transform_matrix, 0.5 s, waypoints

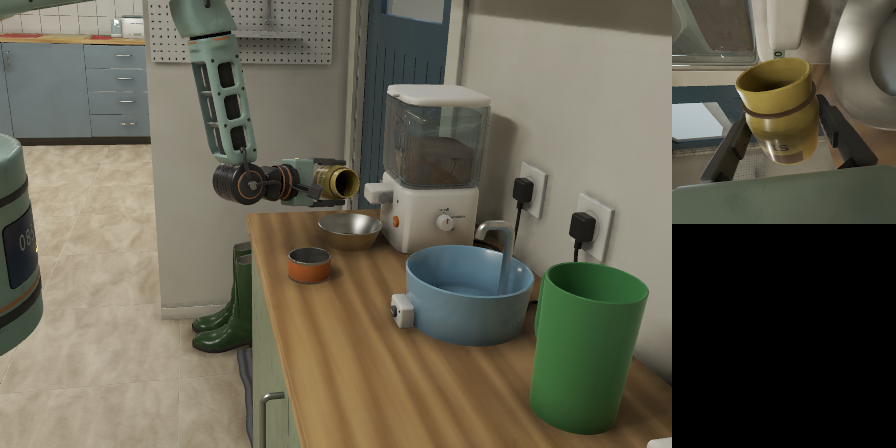R 688 279 102, 90 42 -15, -4 -26 -96, 67. Camera 401 -932 472, 21 91 -35, 98 -21 4
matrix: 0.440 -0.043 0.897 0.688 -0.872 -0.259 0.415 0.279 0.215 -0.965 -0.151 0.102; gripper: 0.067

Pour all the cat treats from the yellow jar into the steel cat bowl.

matrix: 0.404 -0.163 0.900 0.691 -0.903 0.083 0.421 0.271 -0.143 -0.983 -0.114 0.103; gripper: 0.061
